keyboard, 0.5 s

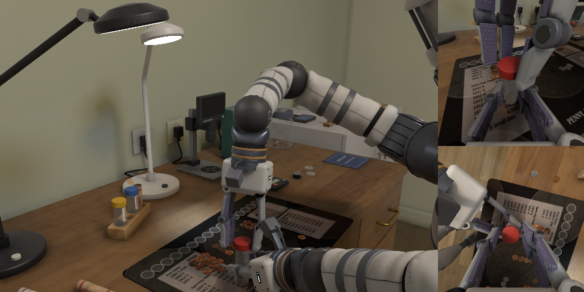R 44 377 654, -7 98 -16, -92 0 39, 45. L 45 439 653, -45 47 76, 86 0 51, 25. Camera 474, 0 29 96, 100 0 0

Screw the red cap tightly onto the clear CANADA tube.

R> f2 i8 q21 l2 x40 L> x25
